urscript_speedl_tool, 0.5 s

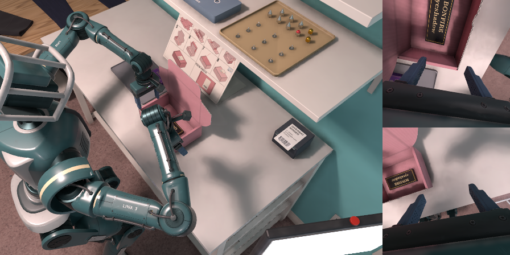R -49 954 615, 28 94 18, 53 0 -85, 88. L -177 1038 876, 1 100 0, -79 1 -62, 78. Base. Camera 1965, 0 81 58, 100 0 0

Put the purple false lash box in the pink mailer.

speedl(in_tool([0.000, 0.000, 0.000, 0.00, 0.00, 0.00]), a=5) # right
rq_move(50) # right
speedl(in_tool([-0.181, -0.080, -0.012, -0.01, 0.00, 0.01]), a=5) # left
rq_move(73) # left
set_base([0.000, 0.000, 0.000])
